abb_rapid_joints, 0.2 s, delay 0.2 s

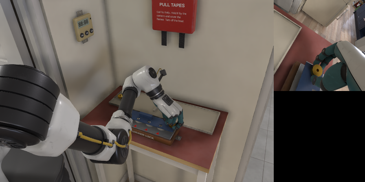R joints 29 9 70 -28 -110 103, 458 -405 928, 0 0 -100, -44 -90 0, 19, tips 15 29 124, 24 63 125, 6 62 125, -10 43 56, -22 42 51. Torso joints 452. Base. Camera -214 -405 1525, 82 16 -54, 15 -99 -6
MoveAbsJ [28.6,8.9,70.0,-28.5,-110.5,103.4], vmax, fine, tool0;
g_MoveTo 18.7;
Set_thumb [15.2,28.9,124.3];
Set_index [24.2,63.2,125.5];
Set_middle [5.7,61.9,124.7];
Set_ring [-10.0,43.0,55.8];
Set_little [-21.7,41.7,50.9];
Set_torso [451.6];
Set_base [0.0,0.0,0.0];

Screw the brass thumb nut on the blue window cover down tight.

MoveAbsJ [20.7,10.2,82.3,-27.9,-100.2,81.4], vmax, fine, tool0;
g_MoveTo 19.8;
Set_thumb [15.1,27.2,124.4];
Set_index [24.0,65.4,125.5];
Set_middle [5.6,63.9,124.7];
Set_ring [-10.3,42.4,55.9];
Set_little [-21.3,41.7,50.9];
Set_base [0.0,-0.1,0.0];
